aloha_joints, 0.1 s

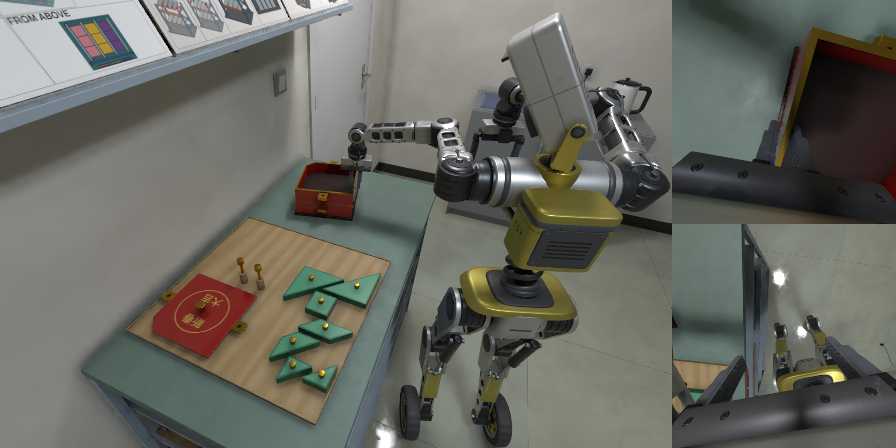R joints 110 5 -77 106 -67 98 -75, 275 52 1153, 0 0 -100, 0 -100 0, 110. L joints 89 -9 100 85 90 79 99, 434 465 943, 0 1 -100, 9 100 1, 17. Torso joints 456. Base. Camera -727 479 1664, 78 4 -62, 6 -100 2
[1.558, -0.163, 1.746, 1.492, 1.568, 1.387, 1.725, 0.16, 1.916, 0.083, -1.348, 1.845, -1.168, 1.706, -1.313, 1.00, 0.456, 0.000, 0.000, 0.000]

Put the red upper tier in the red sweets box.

[1.556, -0.167, 1.746, 1.495, 1.568, 1.383, 1.726, 0.25, 1.916, 0.083, -1.348, 1.845, -1.168, 1.706, -1.313, 1.00, 0.456, 0.000, 0.000, 0.000]
